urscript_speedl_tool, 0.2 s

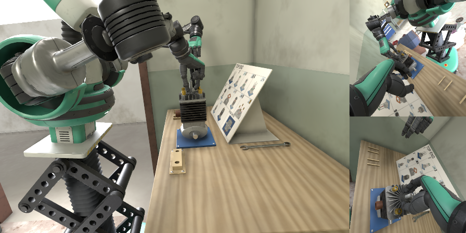R 51 134 775, 1 100 0, 63 0 78, 26, tips 14 26 125, 23 67 125, 6 67 125, -10 40 66, -21 39 59. L 77 65 1023, 0 100 0, 34 0 94, 20, tips 15 -30 124, 24 -65 126, 7 -64 125, -10 -40 66, -21 -39 59. Base. Camera 347, -3 30 95, 100 9 0

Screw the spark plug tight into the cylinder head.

speedl(in_tool([-0.002, 0.003, 0.004, 0.02, 0.00, -1.83]), a=5) # right
rq_move(185) # right
set_thumb([0.000, 0.000, 0.000]) # right
set_index([0.000, 0.000, 0.000]) # right
set_middle([0.000, 0.000, 0.000]) # right
set_ring([0.000, 0.000, 0.000]) # right
set_little([0.000, 0.000, 0.000]) # right
speedl(in_tool([0.000, 0.000, 0.000, 0.00, 0.00, 0.00]), a=5) # left
rq_move(202) # left
set_thumb([0.000, 0.000, 0.000]) # left
set_index([0.000, 0.000, 0.000]) # left
set_middle([0.000, 0.000, 0.000]) # left
set_ring([0.000, 0.000, 0.000]) # left
set_little([0.000, 0.000, 0.000]) # left
set_base([0.000, 0.000, 0.00])
